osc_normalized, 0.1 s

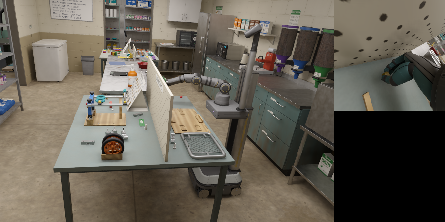R 659 -243 18, 0 0 -100, 51 -86 0, 9, tips 13 28 104, 18 49 105, 3 51 105. Base. Camera 980 1951 831, -19 -90 -38, -98 17 8

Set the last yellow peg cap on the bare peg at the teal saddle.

[-0.063, 0.000, 0.111, 0.000, 0.000, 0.000, 1.00, 0.000, 0.000, 0.000, 0.000, 0.000, 0.000, 0.000, 0.000, 0.000, 0.000, 0.000, 0.000]
